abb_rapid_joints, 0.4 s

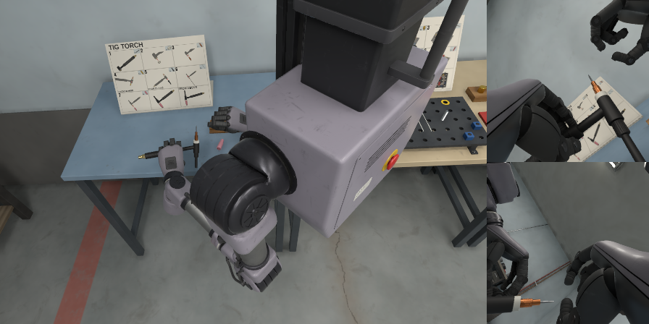R joints -4 3 100 120 -56 -130, 485 -40 1057, 78 61 -13, -18 42 89, 9, tips 15 30 108, 22 63 109, 5 44 74, -11 40 66, -27 38 60. L joints -7 -5 109 74 -36 -80, 526 81 998, 72 -41 -56, -43 37 -83, 14, tips 15 -31 124, 22 -60 125, 5 -60 125, -12 -60 122, -30 -55 109. Torso joints 572. Base. Camera -187 376 1803, 49 -40 -78, -70 -72 -7
T_ROB_R: MoveAbsJ [-4.2,3.2,100.3,120.1,-55.7,-130.1], vmax, fine, tool0;
T_ROB_R: g_MoveTo 8.6;
T_ROB_R: Set_thumb [15.0,29.7,107.8];
T_ROB_R: Set_index [22.3,62.7,109.1];
T_ROB_R: Set_middle [5.0,43.8,73.8];
T_ROB_R: Set_ring [-11.3,39.8,65.6];
T_ROB_R: Set_little [-27.0,37.5,59.5];
T_ROB_L: MoveAbsJ [-6.9,-4.9,108.5,73.9,-35.6,-79.7], vmax, fine, tool0;
T_ROB_L: g_MoveTo 14.4;
T_ROB_L: Set_thumb [15.4,-30.7,124.1];
T_ROB_L: Set_index [21.6,-60.2,125.5];
T_ROB_L: Set_middle [5.0,-59.9,125.3];
T_ROB_L: Set_ring [-11.9,-59.5,121.7];
T_ROB_L: Set_little [-29.8,-55.2,109.3];
Set_torso [572.0];
Set_base [0.0,0.0,0.0];

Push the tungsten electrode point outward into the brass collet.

T_ROB_R: MoveAbsJ [-4.2,3.3,100.4,120.1,-55.7,-129.9], vmax, fine, tool0;
T_ROB_R: g_MoveTo 8.1;
T_ROB_R: Set_thumb [15.1,29.7,107.8];
T_ROB_R: Set_index [22.5,62.7,109.1];
T_ROB_R: Set_middle [5.0,43.8,74.0];
T_ROB_R: Set_ring [-11.4,39.8,65.7];
T_ROB_R: Set_little [-27.0,37.5,59.6];
T_ROB_L: MoveAbsJ [-7.0,-5.1,108.6,73.7,-35.6,-79.7], vmax, fine, tool0;
T_ROB_L: g_MoveTo 0.0;
T_ROB_L: Set_thumb [20.4,-68.7,105.1];
T_ROB_L: Set_index [19.6,-38.2,115.5];
T_ROB_L: Set_middle [5.0,-48.7,120.2];
T_ROB_L: Set_ring [-12.9,-55.4,120.3];
T_ROB_L: Set_little [-30.2,-55.0,109.3];
Set_base [12.2,-9.8,10.0];
